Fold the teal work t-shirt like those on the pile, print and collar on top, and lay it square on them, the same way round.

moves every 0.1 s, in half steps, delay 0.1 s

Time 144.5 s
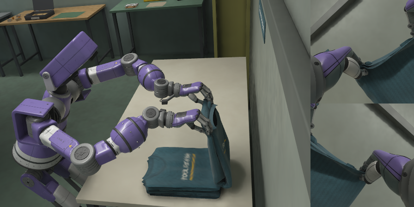C530 R525682509570571487569429487001t509536623i522549625m504553629r487547622e411683480 L534682558569570484431571516001t521464625i521447627m504450627r488453622e447658636

R463522505 L464522507e498500519
R462524507 L462524507
R461526508 L462526507
R462528507 L462528507
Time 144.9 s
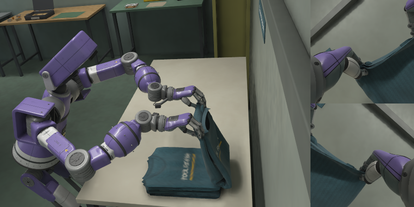C530 R517687510570571487569429487001t509536623i522549625m504553629r487547622e406686476 L526687560569570484431571516001t521464625i521447627m504450627r488453622e447659641

R462526507 L462526507
R460528506e476512480 L461528508
R462528507e477510483 L462528507e498508514
R460530506500500500500e474512484 L459532507e499508513
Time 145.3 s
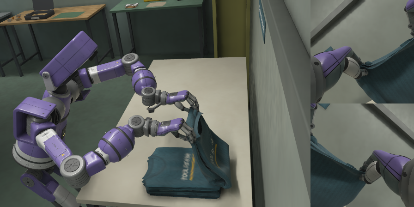C530 R509693512570571487569429487001t509536623i522549625m504553629r487547622e401689473 L518693561569571484431571516001t521464625i521447627m504450627r488453622e447662645

R460528506 L460526506e498510514
R461534508500500500500 L460534506500500500500e499514513
R461532508 L462534507
R462532507499500497500 L462534507
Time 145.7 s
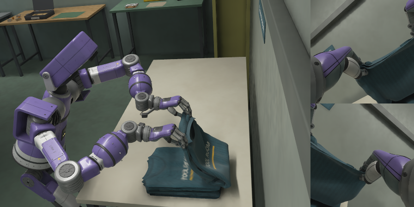C530 R501699513570570487569429487001t509536623i522549625m504553629r487547622e396693470 L509699563570570484432571516001t521464625i521447627m504450627r488453622e446665647

R462536507 L462534507501500498500
R462536507 L462536507
R462536507 L464536507
R464536506 L464536507498500499500t500461480e499518502
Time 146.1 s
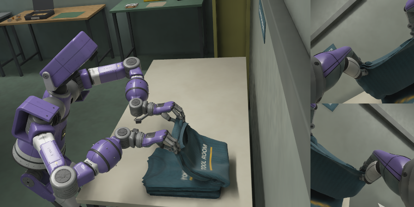C530 R493707515571569487568428487001t509536623i522549625m504554629r487547622e390697468 L501707564570569484432572516001t521464625i521447627m504450627r488453622e446670648

R464536506501500498500 L464536507e499520502
R464538506 L464538506e500520500
R466538506 L466538506501498498500
R466538506498500499500 L467538505
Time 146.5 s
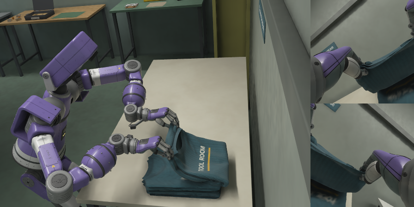C530 R484715516572569487567427487001t509536623i522549625m504554629r487547622e385700467 L493715566571568484433573515000t521464625i521446627m504450627r488453622e446674649

R467540505e480510495 L467540505
R471536506 L469536505
R471536504 L471538506
R473538505 L473540505e498522495
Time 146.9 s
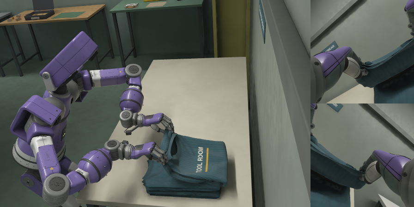C530 R479722517572568486567427487001t509536623i522549625m504554629r487547622e381703466 L487722567571568484433573515000t521464625i521446627m504450627r488453622e446680648

R474538503 L476538504e499520493
R476538504 L477536502e499522493
R476538504 L477536502e498526495
R480532504 L479534503e498520495
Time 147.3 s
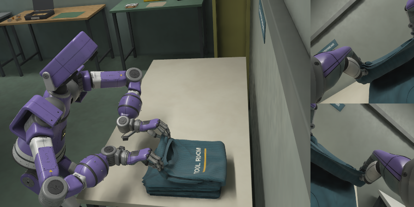C530 R474730518572568486567427487001t509536623i522549625m504554629r487547622e378706467 L482730567571568484433573515000t521464625i521446627m504450627r488453622e445685647

R481534502 L482534505
R483532503 L483532503
R486528502 L486528502
R488528503 L486526502
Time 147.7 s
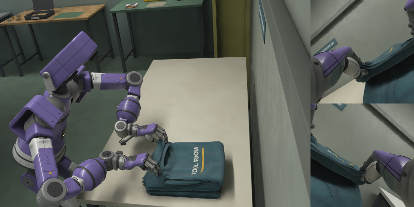C530 R470737518572568486567427487001t509536623i522549625m504554629r487547622e376708467 L479737568571568484433573515000t521464625i521446627m504450627r488453622e444690646

R488526501 L488526501
R488524501 L488526501
R490522502 L492522503
R492520503 L492520503e498508495
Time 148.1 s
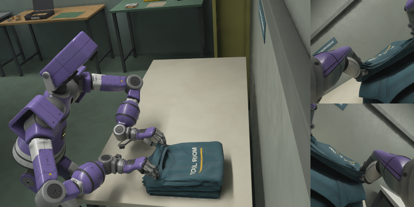C530 R468742519572568486567427487001t509536623i522549625m504554629r487547622e374710468 L477742568571568484433573515001t521464625i521446627m504450628r488453622e443694645

R495512502 L495512502
hold
hold
R500502500
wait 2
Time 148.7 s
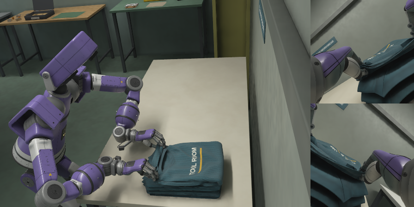C530 R468743519572568486567427487001t509536623i522549625m504554629r487547622e374711468 L476743568571568484433573515001t521464625i521446627m504450628r488453622e443694644

R496500500 L497500501
R494500499 L494500499
R492500498501500503500 L491498500501500503500
R489498499 L489498499500500504500
R489498499501500503500 L488498501
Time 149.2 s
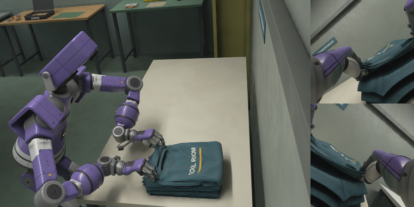C530 R467743519571569486568428487001t509536623i522549625m504554629r487547622e373710468 L475743568571569484433572515001t521464625i521446627m504450628r488453622e443694644

R489498499500498504500 L489498499501500503500
R492498498 L491498500501500503500
R492498498501500503500 L492498498
hold
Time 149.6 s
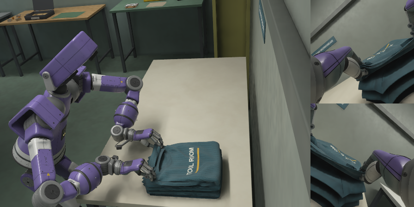C530 R465743519570570487569429487001t509536623i522549625m504553629r487547622e372709467 L473742568569570484431571515001t521464625i521446627m504450628r488453622e443694645

hold
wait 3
R499498502t510535483i497479489m501483490r500501500 L499498502t499463482i497525488m501513491r500499500
Rt508522492i498491496m501493494r500507501 Lt497478491i499513494m500503495r499492501
R498496499t506501499i500510500m499509498r499518502 L500496500t495499498i499495499m499489499r499482502
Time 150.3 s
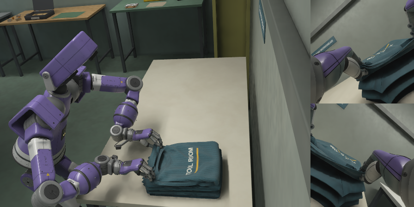C530 R464742519570571487569429487001t509536623i521550625m505554629r487548622e372709467 L472742568569570484431571515001t521464625i522446627m505449627r488452622e443694645

Rt506490501i500517500m498513498r500518500 Lt494510500i499489500m499486499r500482500
R500496500t506488502i500515499m499512498r501513499e506492496 L500496500501500503500t494512500i499485499m500486498r501488499
R500496500499500502500t503490501i500512499m500507498r501505499 Lt496512500i500489498
R500496500t500497500i500503500m500502499 L500496500t499504500i500497499m500497500
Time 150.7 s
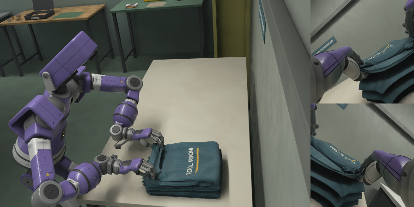C530 R464742519569571487570429487025t515527624i521567625m504567626r488567622e372708466 L472742568569571485431570516025t515473624i521433626m504433625r488433622e443693645

R500498500501500503500 L498496499499500502500m500501500
R499498502501500503500i500498500m500499500 L497496501501500503500t501496500i500499500m500499500r500501500
R497496501501500503500 L497498501501500503500t501488498i500503499m500502499r500503500
R496496500500500504500i500499500 L497498501500500504500t502481495i500507498m500504499
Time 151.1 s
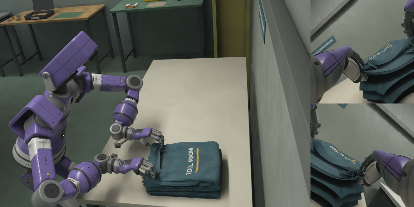C530 R464741519568572487571431487027t515526624i521568625m504568625r488568622e372707466 L472741569568572485430569516027t515473624i521431625m504431625r488433622e443693645

R496496500501500507500t500501500r500498500 L496498500502500505500t502483495i500508498
R495498502501500507500t500506499i500498500m500499500r500495500 L495496502501500507500t501492498r500502500
R493498501501500507500t501511498i500495499m500497500 L493498501501500507500t500501501i500500501r500502500
R490498502501500507500t501511497i500494498m500497499 L490500502501500507500t499504502i500499501m500501500r500502500e503490499
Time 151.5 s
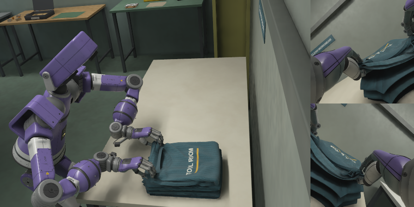C530 R462741519565575488574434486023t515529624i521566625m504567625r488565622e372706465 L471741569564575485427566516008t516459621i521437623m504435624r488436622e443692646

R490498502501500507500t500505499i500497499r500497500 L488500501503500508500t499504502i500499501r500502500e503490497
R488500501501500507500t500499500m500499500 L488500501503500508500t499503501r500502500
R488500503503500508500t500496502i500502501m500500501 L488498503503500508500t500503501m500501501r500502500
R486500502502500510500t500496502 L485498504500500509500
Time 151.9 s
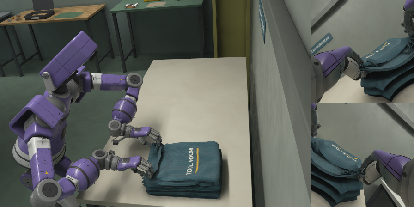C530 R460741520561579489577438486013t516535622i521562624m504564624r488561622e372705465 L468741569560579487423562517013t515464623i521436625m504435624r488438622e444691646

R483500503502500510500r500499500 L483500503502500510500i500499500
R483500503500500509500r500498500 L483500503502500510500t500501500r500501500
R483500503502500510500m500499500 L483500503502500510500
R483500503502500510500t500495500i500503500m500502500r500507500 L483500503502500510500t500501500
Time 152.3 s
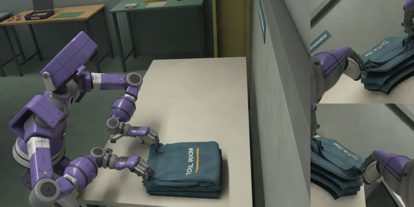C530 R456741520555583490581444485017t515532624i521564625m504564625r488560622e371704464 L465741570555583488419556518015t516466624i521435625m504436625r488440622e444690647

R483502503502500510500t500494500m500503500r500509500 L483500503503500508500
R483500503502500510500 L483500503502500510500
R484500501502500510500i500501501 L484500501502500510500
R484500501502500510500i500501501 L484500501502500510500t500507501i500498501m500496500r500492500e503492497
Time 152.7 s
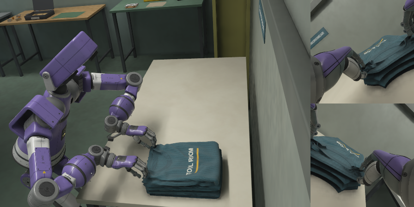C530 R453741521549587491585450484026t515526624i521567625m504567625r488568622e370702463 L461741571549587489416550519016t515466624i521435625m504436625r488440622e443690648

R486500502500500509500 L486500502502500510500
R488498503500500509500 L488498501502500510500
R490496502502500510500 L488498501502500510500
R490498502502500510500 L488498501503500508500
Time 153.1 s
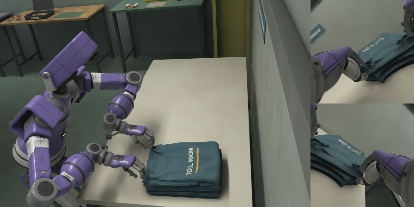C530 R449741522544590492588456484026t515526624i521567626m504567625r488568622e370701463 L458741571543590490412544520025t515473625i521433626m504432625r488432622e444689648

R490498502502500510500 L490498502503500508500
R490496502500500509500 L491496500500500509500
R491496500501500507500 L493496501500500509500
R494498499501500507500 L493498501503500508500
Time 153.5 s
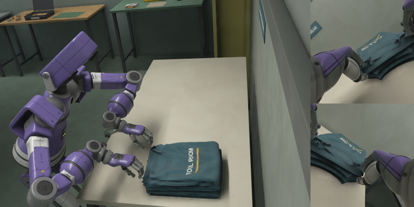C530 R447740522537592493591462483026t515526624i521567626m504567625r488568622e371700462 L455740571537592491410538520025t515473625i521433626m504432625r488432622e444688649

R496498500503500508500 L493496501503500508500
hold
R500500500
hold
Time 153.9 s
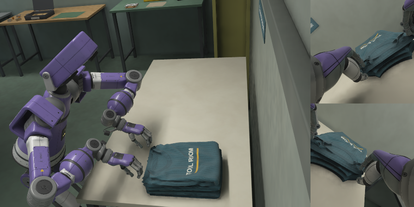C530 R446740522534594494592466483026t515526624i521567626m504567625r488568622e371699462 L454740572533594493408534521025t515473625i521433626m504432625r488432622e444688649

hold
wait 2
R503496499499500506500t500494500i500506500m500506500r500506500 L504496500500500504500t500505500i500496500m500496500r500496500
R506490501501500512500t500491500i500509500m500510500r500509500 L509492500502500510500t500510500i500490500m500491500r500490500
R512484499502500514500 L513486500504500515500
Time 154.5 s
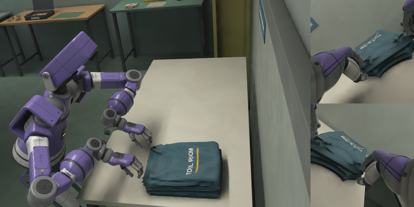C530 R447739522530595494594469483037t515521624i521573626m504573625r488574622e372699462 L455739572530595493407531521035t515478625i521428626m504428625r488427622e444687650

R512480497503500517500e524478500 L512482497505500518500
R514476498504500520500t500498500 L514476498504500520500
R517472497504500520500 L517472497504500520500e504462506
R519466498503500521500 L519466498503500521500
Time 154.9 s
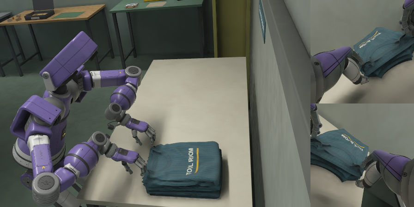C530 R449735522517598497597482482045t515517624i521576626m504577625r488577622e378695462 L457735571517598496404518521045t515483625i521423626m504423625r488422622e445681651

R520458496505500522500 L520458494505500522500
R522456495505500522500 L520456494505500522500
R522456495504500524500 L522456495505500522500
R524460496502500523500 L524460496505500522500
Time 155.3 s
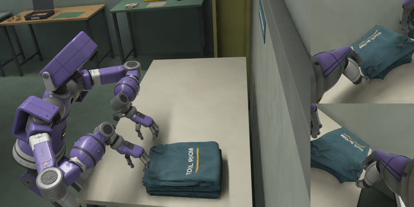C530 R453726521501600500598499482045t515517624i521576626m504577625r488577622e385690463 L461726570501600500402501522045t515483625i521423626m504423625r488422622e445674651

R524462496503500521500 L524462496505500522500
R524468496504500520500 L522466495504500520500
R522470495504500520500 L521470497502500519500
R523472498503500517500 L523474498503500517500e502478490
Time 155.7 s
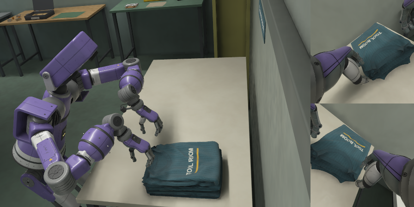C530 R457719520486599503597514482045t515517624i521576626m504577625r488577622e393687466 L465719570486599503403486522045t515483625i521423626m504423625r488422622e446669650

R521476497501500516500 L523476498504500515500
R519482498502500514500 L520480496504500515500
R517484497501500512500 L517484497503500512500
R512490499501500507500 L509490500501500507500
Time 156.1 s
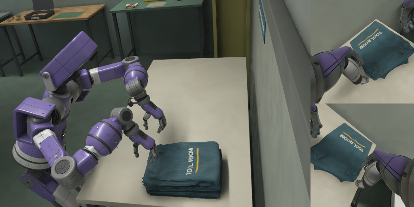C530 R461715520476597505595525483045t515517624i521576626m504577625r488577622e399685470 L469715569476597506405475521045t515483625i521423626m504423625r488422622e446666647

hold
L500500500
hold
hold
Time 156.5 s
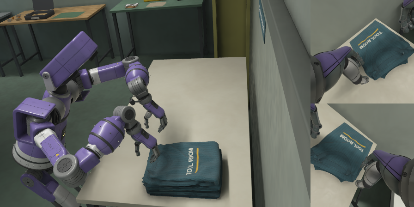C530 R461714519475597505595526483045t515517624i521576626m504577625r488577622e399685470 L469714569475597506406474521045t515483625i521423626m504423625r488422622e446666647

hold
Lt504498500i500496500m500499500
Lt530483498i501478498m500487502r499496501
Lt549461485i503459490m500461500r499483500
Lt546443468i505447476m500441488r496453491
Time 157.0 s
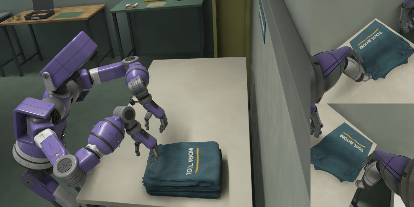C530 R461714520475597505595526483045t515517624i521576626m504577625r488577622e399685470 L469714569475597506406474521049t547466622i522399623m504405628r487415623e446666647

Lt516436457i504459475m501444476r496449483
Lt488449463i502481486m501466478r497458477
Lt484474481i501492492
Lt490491494m500495495r499490491
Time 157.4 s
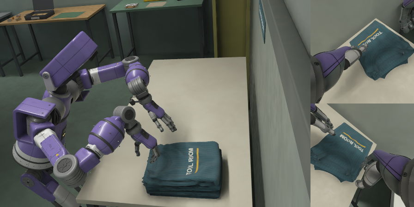C530 R461714519475597505595526483045t515517624i521576626m504577625r488577622e399685470 L469714569475597506406474521029t560399576i526359600m504349604r483359601e446666647

Lt496497499
Rt504502501i500504500m500501500
Rt528515499i501522498m500513503r500505500
Rt548537487i503541490m500539500r498524500
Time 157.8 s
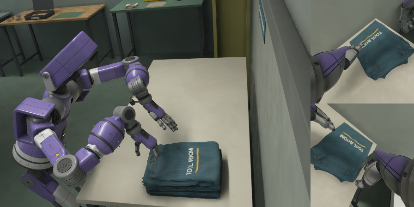C530 R461714519475597505595526483047t525521625i521584626m504581626r488578622e399685470 L469714569475597506406474521029t556396574i527357597m504347602r482355597e446666647

Rt547556469i505553477m500559488r497543493
Rt519564457i504539478m501556476r496553480
Rt492551462m501534478r497539478
Rt485529479i501509491r498516488
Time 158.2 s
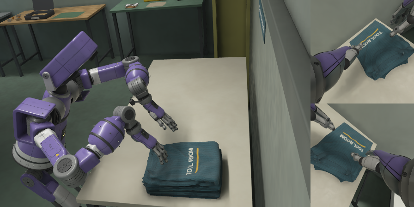C530 R461714519475597505595526483037t568592582i526638602m504649607r483636606e399685470 L469714569475597506406474521029t556396574i527357597m504347602r482355597e446666647

Ri501506494m500505495r499508493
Rt494503500
R505502498499498497500t496502500i500501499r500504496 L507502499499502497500
R514506498501496494500 L516504499498504495500
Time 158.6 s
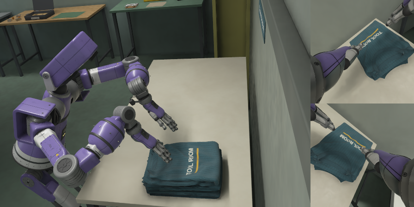C530 R462714519475597505595525483031t557603575i527644597m504654602r482645598e399685470 L470714569475597505406475522029t556396574i527357597m504347602r482355597e446666647

R526510497502492492500 L526508497497506492500
R533512495502490490500t501500500 L531512495495508491500
R537512495501488487500e498502499 L536514494494510489500
R540514494500488485500t499500500 L538514493492510488500
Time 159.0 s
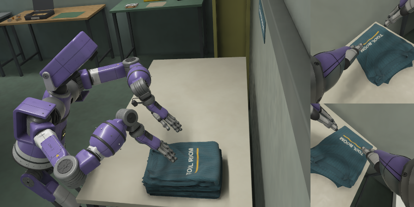C530 R468717518482598504598519490030t557603574i527643597m504654602r483645597e399686470 L476717568482598504406481527029t556396574i527357597m504347602r482355597e446668647

R543516493500488485500t497501500 L541516493492510488500
R545518492503486484500t496501500 L545518494493510486500
R548520491503486484500t499501500 L547518493492512483500
R550520492502486481500 L548522491492512483500e498514504
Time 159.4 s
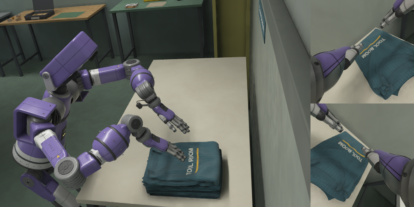C530 R478720517492600504600508499029t554605574i527643597m504654602r483645597e399688471 L486720566492600500407492536029t556396574i527357597m504347602r482355597e446672648

R552522493502484481500 L548522491492512483500
R550524492502484481500 L548524491492514483500
R551526490502484481500 L550526492491514482500
R550526492502484481500 L548526491490514484500
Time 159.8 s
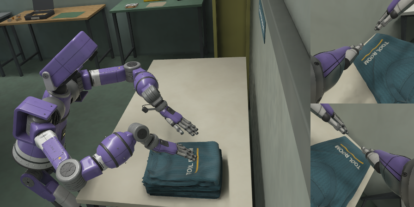C530 R489725515504600505599495511030t555604574i527643597m504654602r483645597e399692472 L496725564503600495411505545029t556396574i527357597m504347602r482355597e446676649

R552528493502484481500 L548528491490512484500
R550530492502484481500 L546528491492512483500
R545528492502484481500 L544528492492512483500
R544530492502486481500 L544530492492512483500
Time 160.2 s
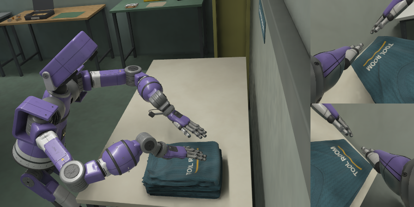C530 R500731514516598508596482523030t555604574i527643597m504654602r483645597e401696475 L507731562513598488416518552029t556396574i527357597m504347602r482355597e445681648

R541530493503486484500 L541532493491512485500e499520493
R537532495503486484500 L536530493491512485500
R534532494502488486500 L531530495492510488500
R529528494502490486500 L527530495494508489500
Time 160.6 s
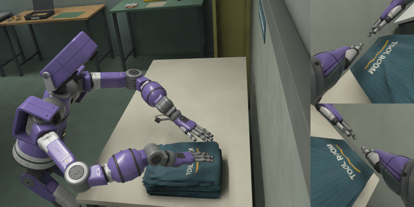C530 R508737513526596512590471532030t555604574i527643597m504654602r483645597e403700478 L515737560522596481423529558029t556396574i527357597m504347602r482355597e445686646

R525528494501490487500 L524530496494508489500
R519528498501490489500 L517528497495508491500
R512520497500494491500 L512520499496506494500
R505510498
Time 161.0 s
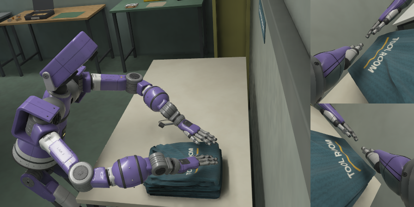C530 R513742512533593514586464537030t555604574i527643597m504654602r483645597e404703482 L519742559527594477429535561029t556396574i527357597m504347602r482355597e445690644

R501502498
hold
hold
R500506500e503494499 L502506501
R500512500 L500512500
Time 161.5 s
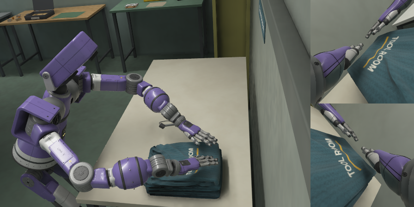C530 R513743512533593514586464537030t555604574i527643597m504654602r483645597e404703482 L519743559527593477429536561029t556396574i527357597m504347602r482355597e445690643

R500516500 L500518500
R499522502 L500520500
R500522500 L501520498
R500522500 L501522498
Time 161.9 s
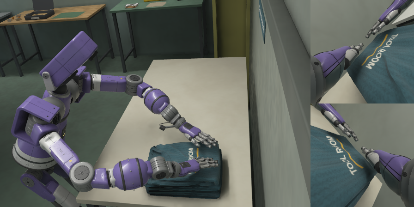C530 R513747512533593514586464537030t555604574i527643597m504654602r483645597e404704483 L519746559527594477429535561029t556396574i527357597m504347602r482355597e444692642

R500522500 L500524500
R500526500 L499526502
R500526500 L500524500
R500524500 L500522500
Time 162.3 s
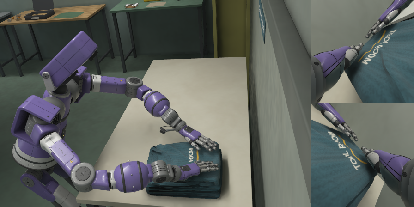C530 R513752512533593514586464537030t555604574i527643597m504654602r483645597e404707485 L519752559527594477429535561029t556396574i527357597m504347602r482355597e444695641

R500522500 L500522500
R500520500 L500522500
R500518500 L501518498
R500516500 L500514500
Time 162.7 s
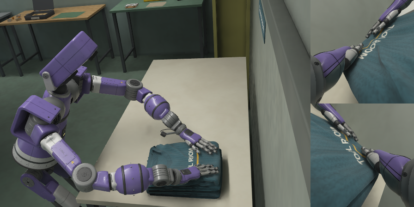C530 R513756512533593514586464537030t555604574i527643597m504654602r483645597e405708486 L519756559527593477429535561029t556396574i527357597m504347602r482355597e443698640

L500508500
hold
hold
hold
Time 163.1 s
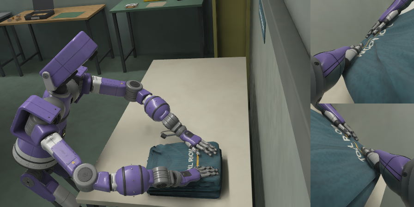C530 R513757512533593514586464537030t555604574i527643597m504654602r483645597e405709487 L519757559527593477429536561029t556396574i527357597m504347602r482355597e443698639

hold
R500492500 L500492500
R500482500 L500482500
R500474500 L500474500
R500470500 L499470502
R500468500 L500466500
